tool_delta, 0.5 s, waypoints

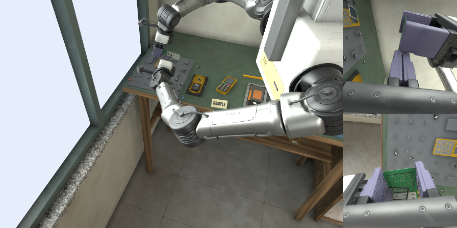R -54 722 1044, -30 95 2, 7 0 100, 51. L -18 740 1003, 7 -1 100, 27 -96 -3, 1. Base. Camera 1787, 1 74 67, 100 -1 0

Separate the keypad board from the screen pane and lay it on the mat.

R506500500500499500487 L496500500500499501499 B500500500
